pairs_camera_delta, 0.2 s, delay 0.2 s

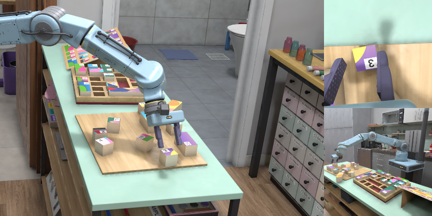R 1 101 1544, 18 98 -12, -88 10 -46, 48. Base. Camera 763, 10 -92 -39

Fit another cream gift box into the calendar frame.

position x=+0 y=+2 z=+1 rotation rx=-0.1 ry=-0.1 rz=-0.1
